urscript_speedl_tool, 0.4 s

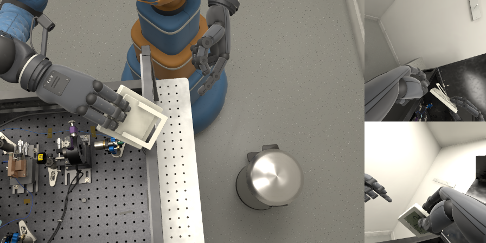R -120 637 210, 61 77 -20, 64 -62 -45, 9, tips 17 31 124, 24 57 125, 6 57 125, -13 56 120. L 5 668 315, -81 -6 -58, -45 -56 70, 0, tips 35 -77 94, 30 -110 121, 6 -40 64, -13 -37 60. Camera 1063, 0 96 28, 100 0 0

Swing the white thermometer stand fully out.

speedl(in_tool([0.079, 0.012, 0.016, -0.12, 0.09, -0.17]), a=5) # right
rq_move(255) # right
set_thumb([0.000, 0.000, 0.000]) # right
set_index([0.000, 0.000, 0.000]) # right
set_middle([0.000, 0.000, 0.000]) # right
set_ring([0.000, 0.000, 0.000]) # right
speedl(in_tool([-0.014, 0.013, 0.033, -0.10, 0.22, -0.05]), a=5) # left
rq_move(255) # left
set_thumb([0.000, 0.000, 0.000]) # left
set_index([0.000, 0.000, 0.000]) # left
set_middle([0.000, 0.000, 0.000]) # left
set_ring([0.000, 0.000, 0.000]) # left
